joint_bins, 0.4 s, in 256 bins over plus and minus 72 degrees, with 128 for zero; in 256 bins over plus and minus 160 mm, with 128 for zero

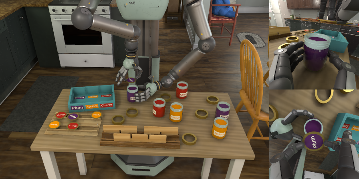R joints 79 9 -122 125 -70 -28 -93, 263 -59 934, 2 -4 -100, 46 -89 4, 50, tips 0 -35 134, 23 87 141, 0 33 135, -23 81 143. L joints 15 29 -109 76 53 23 130, 288 -36 846, 52 -85 -8, -85 -52 1, 65, tips 0 46 145, 23 -36 147, 0 -36 146, -23 -37 147. Torso joints 912. Base. Camera 1536 79 1703, -83 -8 -55, -8 100 -2

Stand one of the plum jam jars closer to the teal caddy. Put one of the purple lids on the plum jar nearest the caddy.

128 128 128 127 129 128 126 71 128 128 128 128 128 128 128 128 128 128 128 128 128 128 128 128 128 128 128 101 128 128 128 128 128 128 128 128 128 128 128 128 128 128 128 128
